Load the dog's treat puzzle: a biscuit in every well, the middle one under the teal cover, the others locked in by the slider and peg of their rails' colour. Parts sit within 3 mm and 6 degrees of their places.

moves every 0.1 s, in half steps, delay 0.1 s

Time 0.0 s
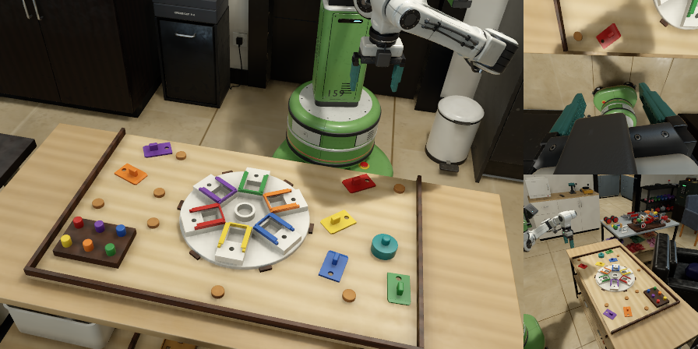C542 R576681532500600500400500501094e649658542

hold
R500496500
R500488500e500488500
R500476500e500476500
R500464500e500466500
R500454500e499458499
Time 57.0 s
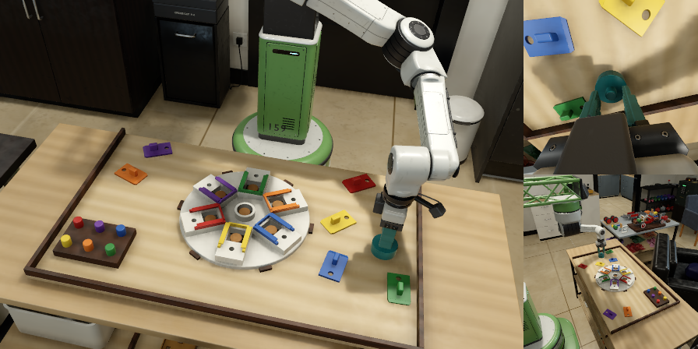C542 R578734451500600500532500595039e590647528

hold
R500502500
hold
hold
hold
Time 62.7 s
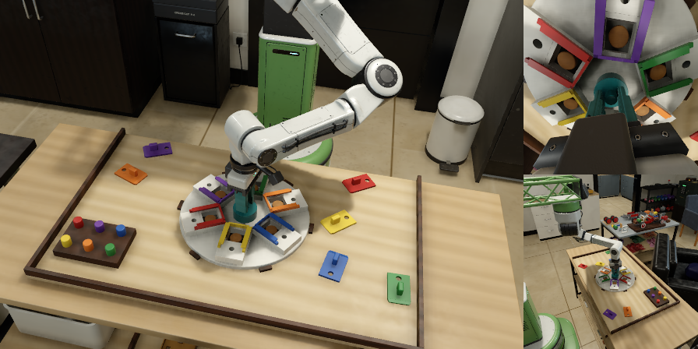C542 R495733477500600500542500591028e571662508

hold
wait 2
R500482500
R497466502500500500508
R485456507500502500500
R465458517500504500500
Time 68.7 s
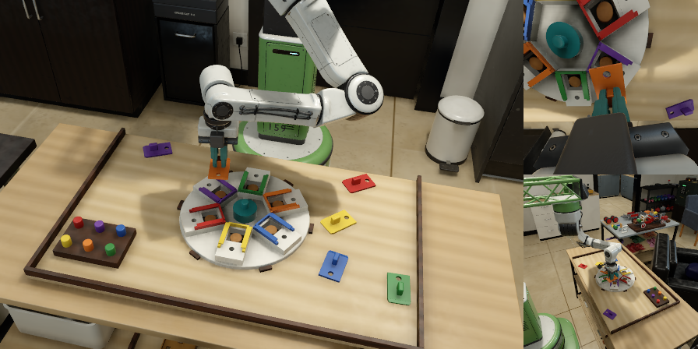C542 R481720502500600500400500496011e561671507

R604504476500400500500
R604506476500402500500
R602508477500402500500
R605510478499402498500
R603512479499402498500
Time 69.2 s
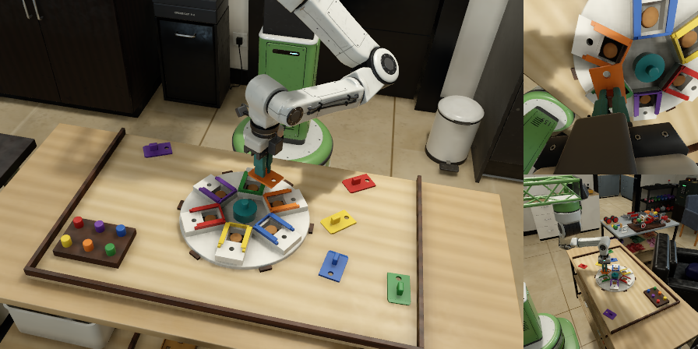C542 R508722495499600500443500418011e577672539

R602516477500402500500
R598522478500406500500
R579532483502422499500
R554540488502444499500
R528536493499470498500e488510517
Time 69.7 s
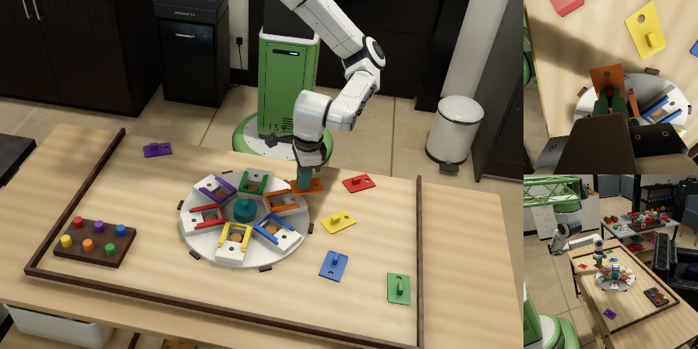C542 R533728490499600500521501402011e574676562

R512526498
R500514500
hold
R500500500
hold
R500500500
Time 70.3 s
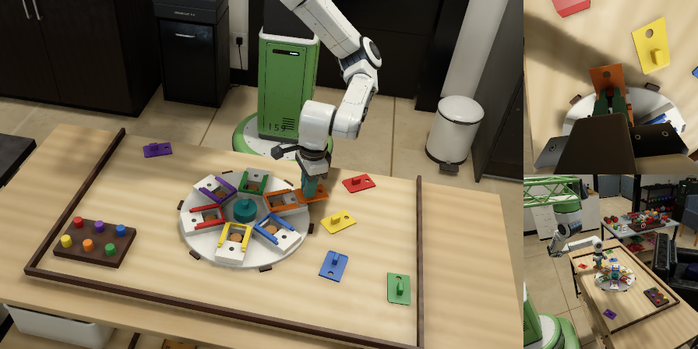C542 R535733490500600500529500404011e572678564

R492502496
R485504494
R475502491
R466500489
R457498488
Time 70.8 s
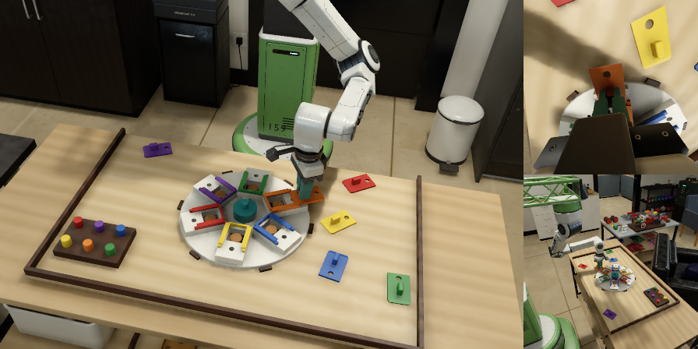C542 R531734488500600500529500404011e571679562

R452498487
R450498486
R456498486
R466498489
R475498494500500500510
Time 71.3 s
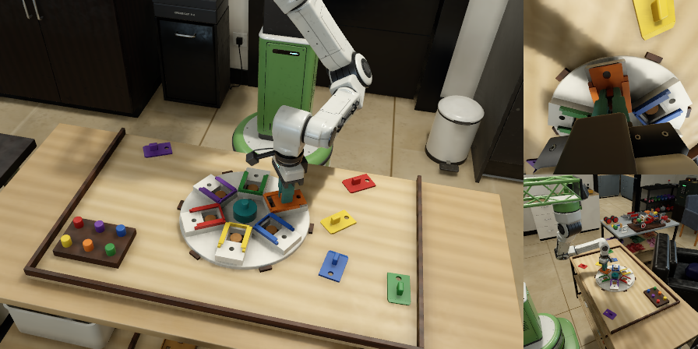C542 R519734485500600500529500404011e565684555

R488500497500500500508
hold
hold
R500498500
hold
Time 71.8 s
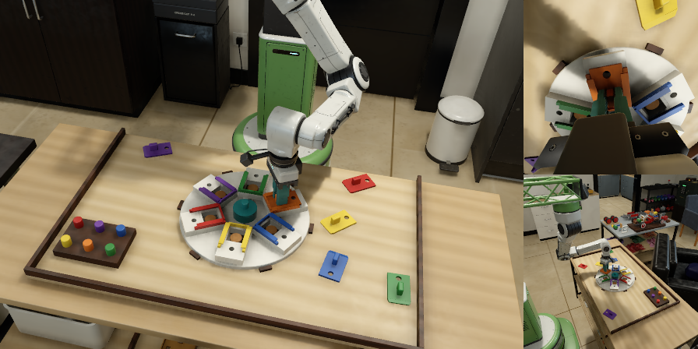C542 R517734484500600500529500404019e563686552

hold
hold
R500480500
R503460500500498500517e519484482
R515456496500496500500e535470477
R533468489500494500500e542464482
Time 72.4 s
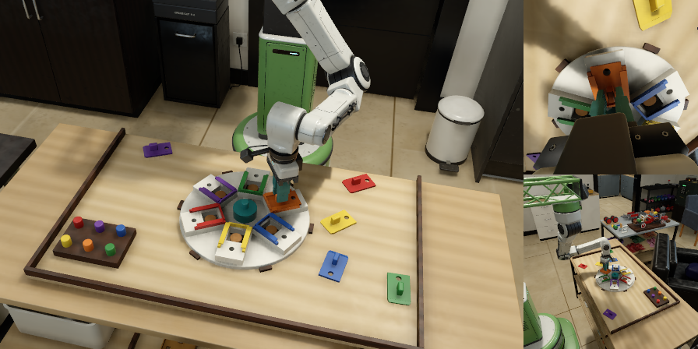C542 R517729484500600500529500404019e565684551

R562490479500488500500e536470500
R589512470500482500500e525478516
R599524467500480500500e516484520
R598528468500482500500e512488516
R587528472500484500500e509492508
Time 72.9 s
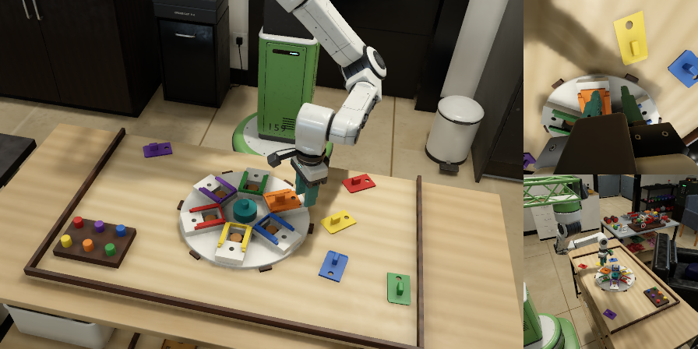C542 R535728478500600500541500409036e573677551

R573524476500486500500e505494503
R549516484500490500500e504496502
R531508491
R513504494499498498500
hold
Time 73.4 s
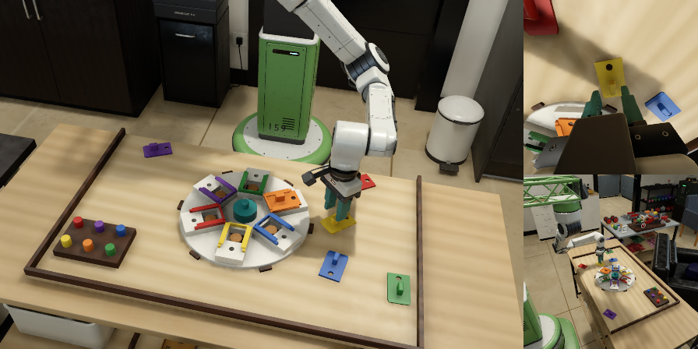C542 R551734473499600501550501413036e574676552

hold
hold
R500514500
R500530500500502500500
R498534501
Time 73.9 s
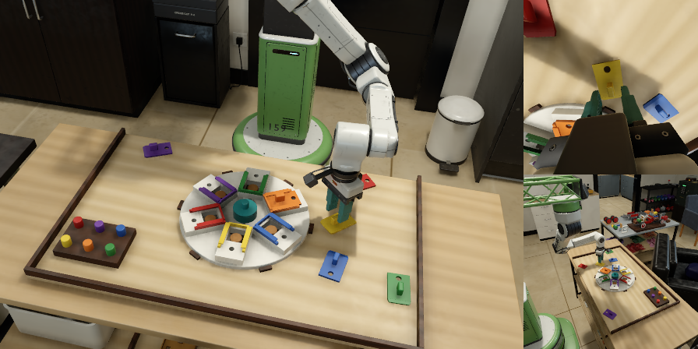C542 R552735472500600500550500414036e574676552

R498526501
R500516500
R500508500
R500502500
hold
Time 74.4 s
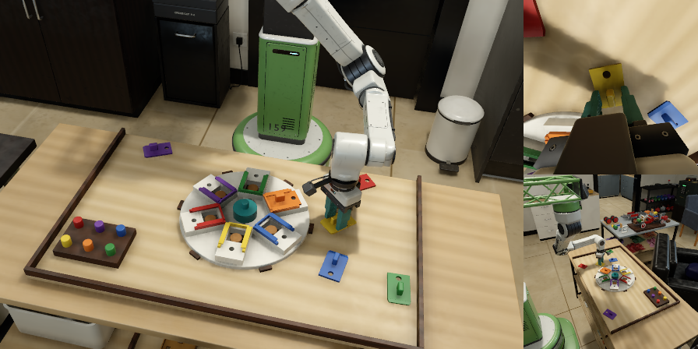C542 R552741472500600500550500413036e572678553

R500500500500500500464
R500500500
hold
hold
hold
hold
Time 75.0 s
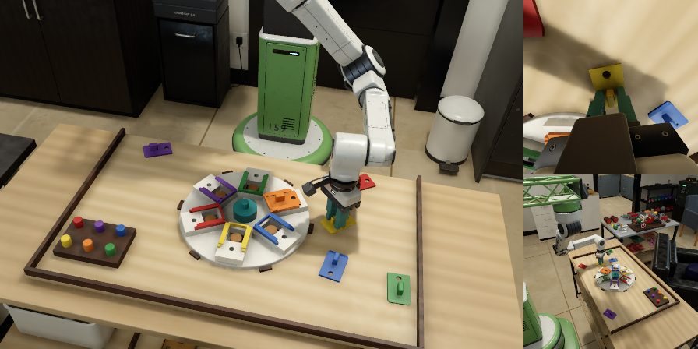C542 R552741472500600500550500413020e572678553

hold
hold
hold
hold
R500484500
R499466498500502500500
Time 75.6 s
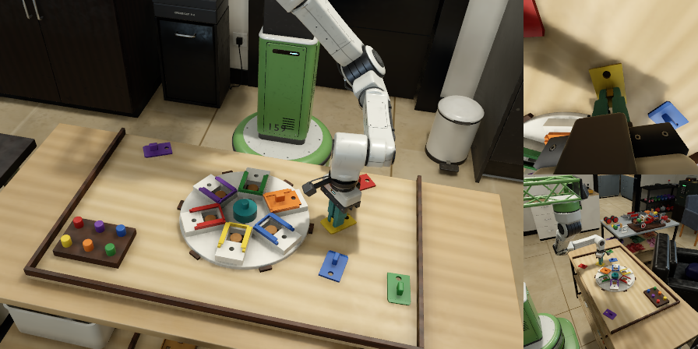C542 R552741472500600500550500413011e572678553

R492438496500518500500e526474487
R480418491500538500500e539460472
R456422476500562500500e536456446
R430442464500580500500e523458420
R413466454500588500500e510464403
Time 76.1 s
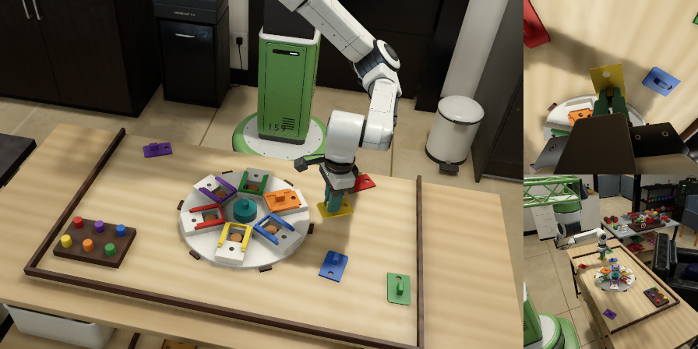C542 R545724469500600500518500402011e579671546

R407484451500590500500e496468396
R406494449501590502500e483472396
R405500448501588502500e473474396
R405504448498588501500e465474398
R403508449498590501500
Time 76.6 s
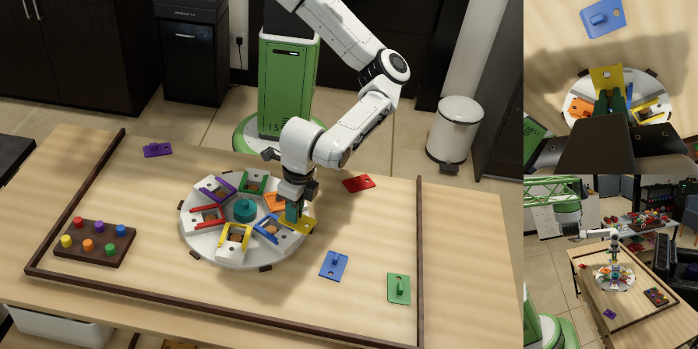C542 R520721455500600501439501421011e577662519

R405510451498590501500
R406512449500590500500
R406516449500588500500e433476413
R410520451498586501500e431476422
R425528460498572501500
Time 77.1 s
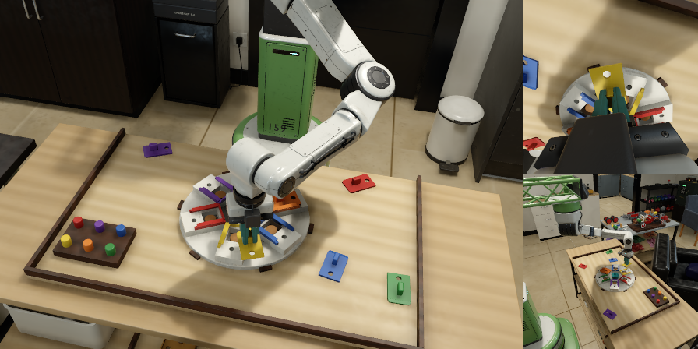C542 R495725442500600501400500491011e562656493

R445534470498552501500
R470534485498526501500
R491526495498508501500
R500514500
R500504500500500500500
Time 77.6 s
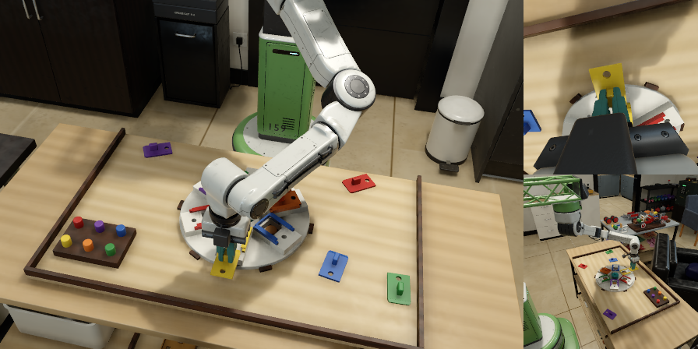C542 R485733436499600500403500523011e550656485

hold
hold
R503502508
R505506516
R507504528
R509502537
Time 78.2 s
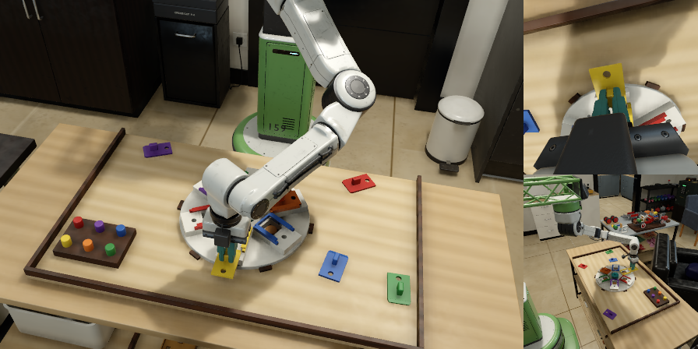C542 R485733438500600500403500523011e550657486

R511500543e525502518
R510498548e528500519
R511498550
R512500547
R507500535
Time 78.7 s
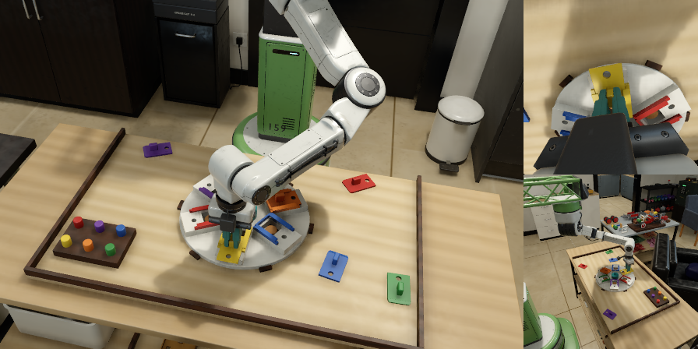C542 R488734449500600500403500523011e557658492

R504500525502500499510
R503498513502500499508
hold
R500500500500500500500
hold
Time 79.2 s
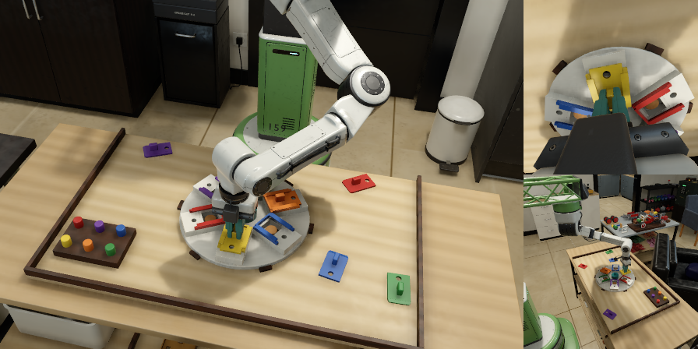C542 R489734455500600500403500523011e560659494

hold
hold
hold
R501478502
R503458500500500500517
R512450496500502500500
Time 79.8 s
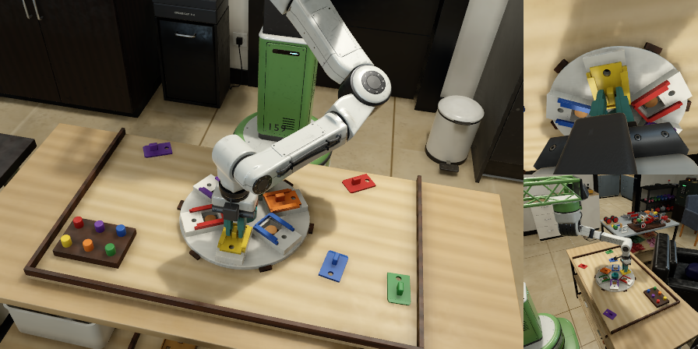C542 R489731455500600500403500523019e560659494

R528456493500504500500
R561476487500506500500e541472519
R592496481500508500500e552472533
R607510477500508500500e554478542
R607518477500510500500
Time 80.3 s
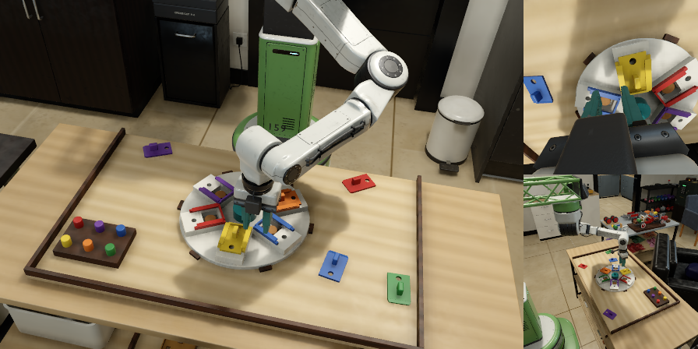C542 R505724451500600500404500528036e569652498

R607522477500510500500
R607522477500510500500
R607522477500508500500
R604522476500508500500e523490525
R591520479500508500500e517490518
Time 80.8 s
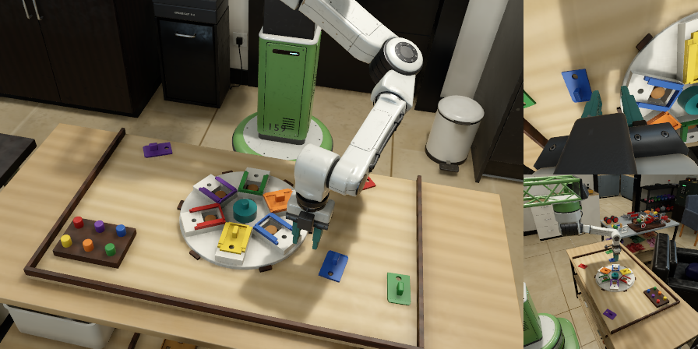C542 R533730445499600500407499536036e579650509

R576518483499508498500e510494513
R553512489
R532506492
R515502496500502500500
R504500499
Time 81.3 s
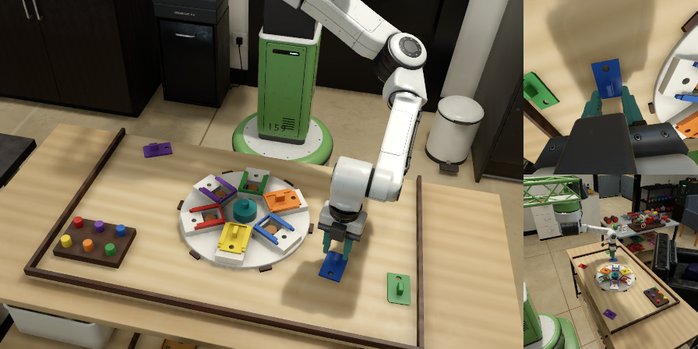C542 R548734441500600500408500540036e582648512

hold
hold
hold
R497516500
R497530500
R497534500
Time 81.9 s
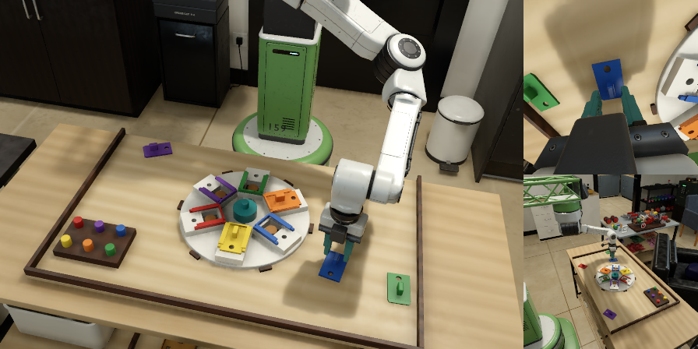C542 R548736441500600500409500541036e581649512

R500526500
R500516500
R500508500500498500500
hold
hold
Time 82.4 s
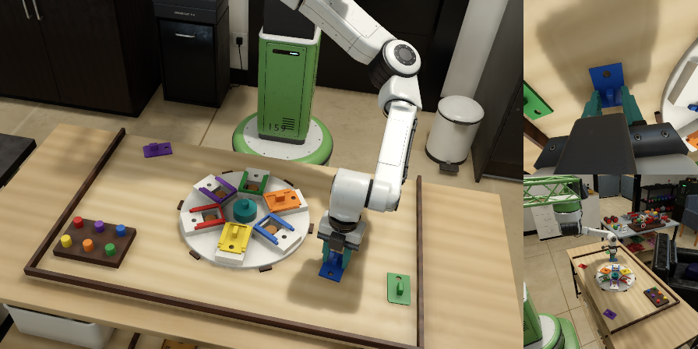C542 R548741441500600500408500540036e579652512

R500500500500500500464
hold
hold
hold
hold
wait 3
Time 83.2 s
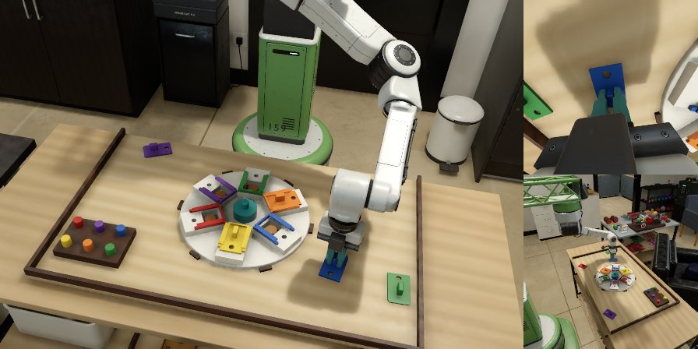C542 R548741441500600500408500540012e579652512

hold
hold
R500490500
R498478501500498500500
R494460502500484500500
R485448504500464500500e514478502
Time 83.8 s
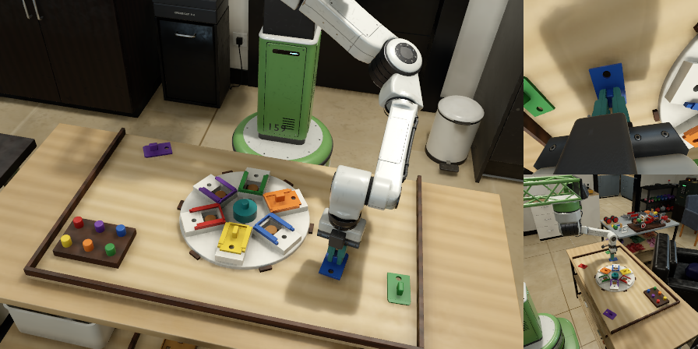C542 R548738441500600500408500538011e580652512

R469450509500442500500
R454460516500426500500
R442472520500418500500
R439480520500416500500e486522498
R437490520500416500500e482526497
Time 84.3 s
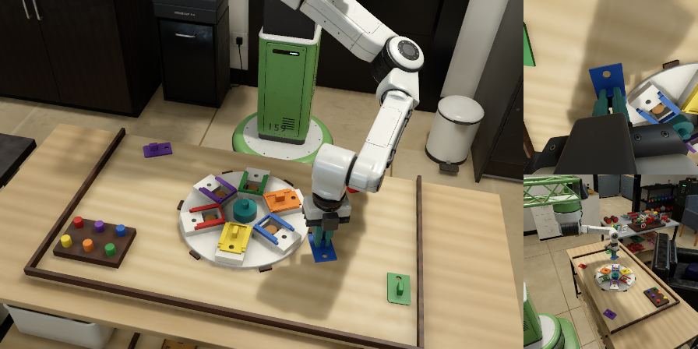C542 R537728445500600500402500479011e581651513

R438500519500420500500e478534497
R456518515500434500500e476538501
R475530507500452500500
R488528504500474500500
R496520501
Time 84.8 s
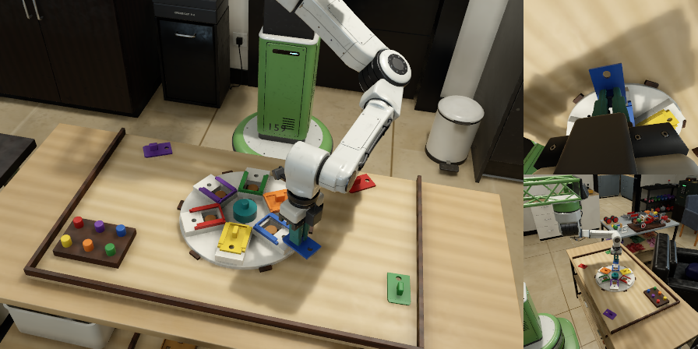C542 R525731448500600500430500428011e576659513

hold
R500502500
hold
hold
R495502507
R487504513
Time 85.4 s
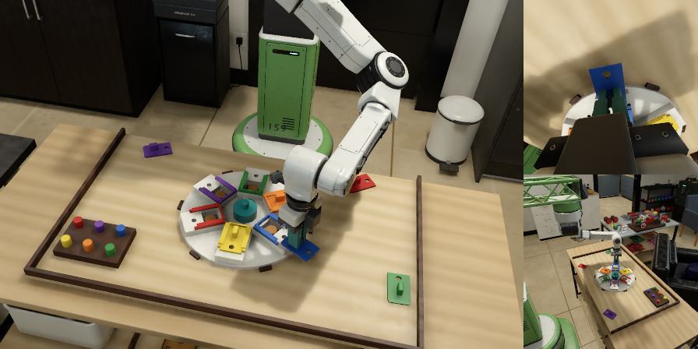C542 R525733448500600500431500427011e575661513

R479504519500498500500
R476500524
R468498531
R463500534
R462500536e497508505
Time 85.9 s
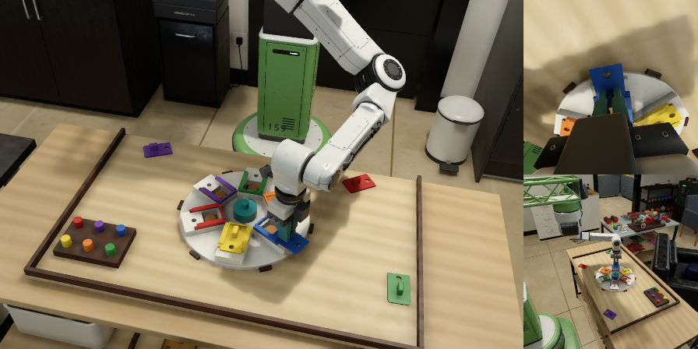C542 R518734455500600500432500427011e574663515

R466500532e498506504
R474498526
R481498518501500502510
R492500509501500502508
R498500504
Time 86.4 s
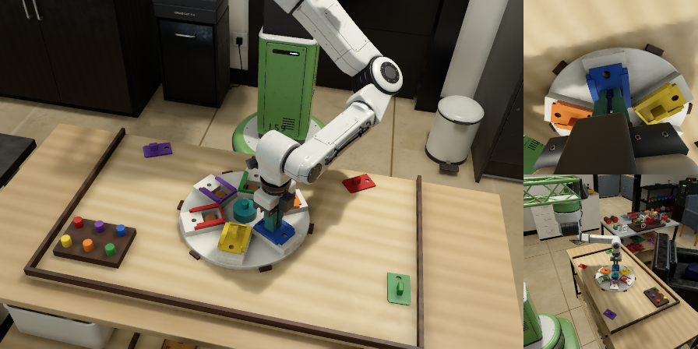C542 R511734461500600500432500427011e573666516

hold
hold
hold
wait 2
R500478500
R502458499500502500517
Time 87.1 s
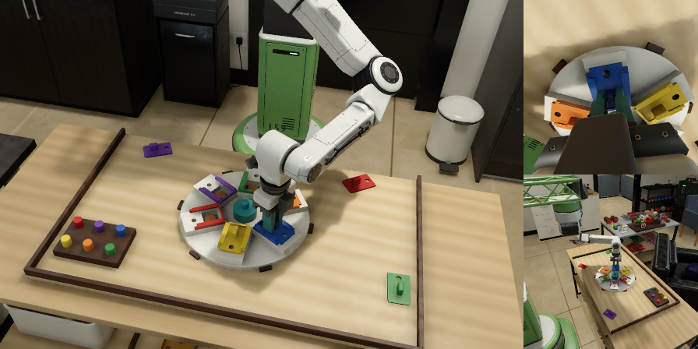C542 R511734462500600500432500427019e573666517

R512450493499508498500
R529456482500516500500
R563474463500528500500e529456495
R593494447500536500500e533452499
R605508439500542500500e527458499
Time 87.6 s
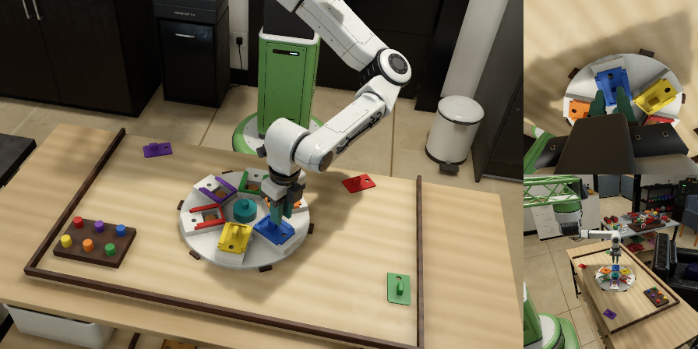C542 R518724457500600500424500436026e577659515

R605514439500544500500e519468498
R607516438500544500500e512472493
R607516438500542500500e506476488
R605518439499542498500e498484481
R604518438499544498500e492486473
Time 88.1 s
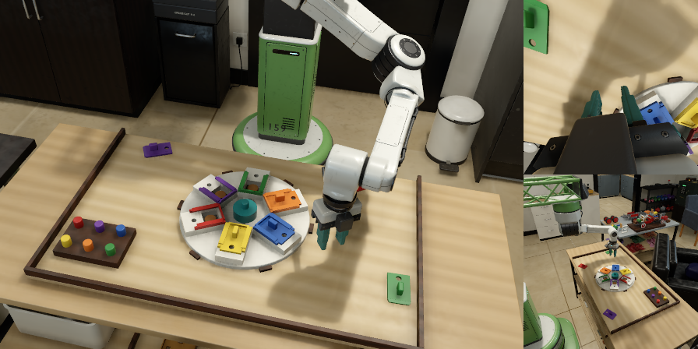C542 R546727441500600501405500469036e582650513

R604518438500544500500e484486464
R602518439498542501500e478492459
R591518448497538500500e473496460
R574516459499532498500
R550510470499522498500
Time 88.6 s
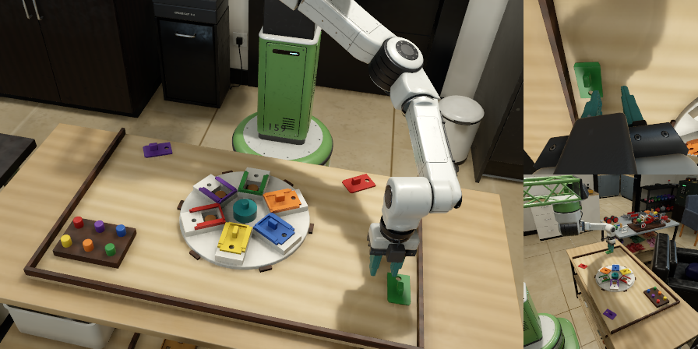C542 R574732425499600500400499507036e577647504

R528506480499514498500
R514504492
hold
R500500500
hold
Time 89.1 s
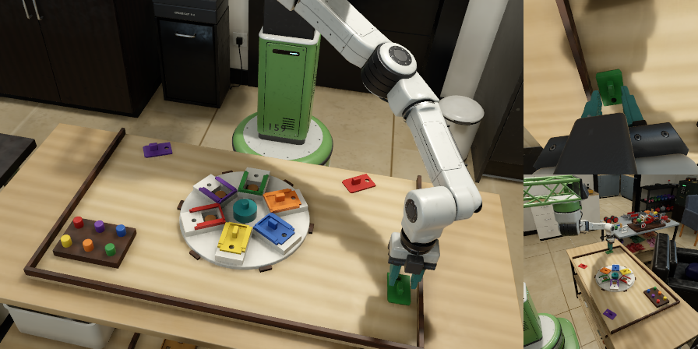C542 R582734421500600500402500518036e573647498

hold
hold
R500516500
R500530500
R499534498500502500500
R499526498
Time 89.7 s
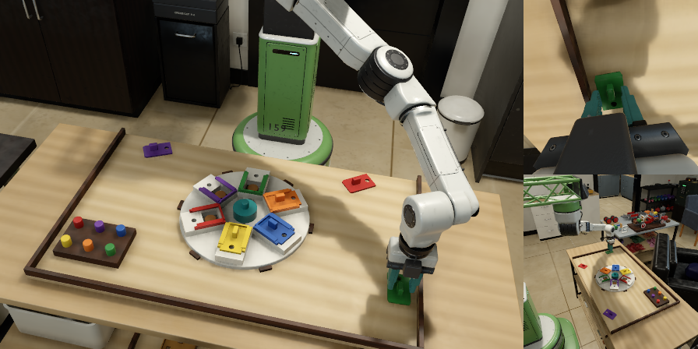C542 R581738421500600500402500518036e571649497

R500516500
R500508500
R500502500
hold
R500498500500500500464
hold
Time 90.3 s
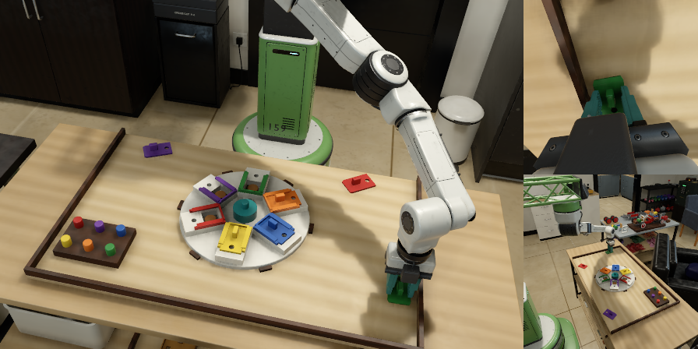C542 R581741420500600500402500519036e568650496

hold
hold
hold
hold
hold
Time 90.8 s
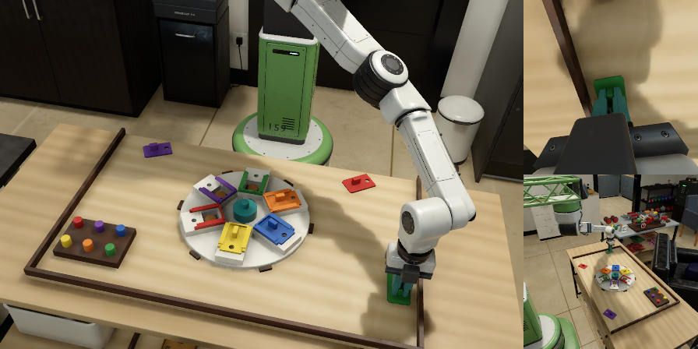C542 R581741420500600500402500519011e568650496

hold
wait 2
R500482500
R498462504
R488432517e550468534
R473414534e565460553
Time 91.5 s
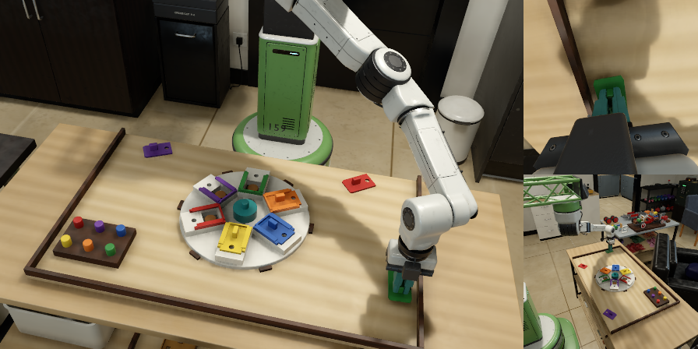C542 R581737421500600500402500519011e571649497

R455424559e566468567
R438448580
R427468594
R420480602501502502500
R417490604e528504567
